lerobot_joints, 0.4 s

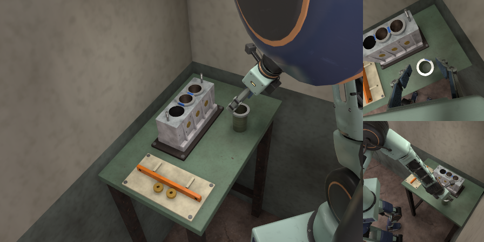R joints 0 29 -8 121 73 23 -107, 547 18 926, 40 26 -88, 53 -85 0, 78. Torso joints 386. Base. Camera -188 311 1643, 70 -9 -71, -23 -97 -10
{"j1.pos": 0.3, "j2.pos": 29.2, "j3.pos": -8.5, "j4.pos": 121.3, "j5.pos": 73.5, "j6.pos": 22.6, "j7.pos": -106.7, "grip.pos": 57, "t1.pos": 385.7, "forward.pos": 0.0, "left.pos": 0.0, "turn_left.pos": 0.0}

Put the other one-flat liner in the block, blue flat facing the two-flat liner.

{"j1.pos": 2.7, "j2.pos": 31.6, "j3.pos": -5.2, "j4.pos": 121.9, "j5.pos": 81.1, "j6.pos": 19.6, "j7.pos": -114.0, "grip.pos": 57, "t1.pos": 385.7, "forward.pos": 0.1, "left.pos": 0.0, "turn_left.pos": 0.0}
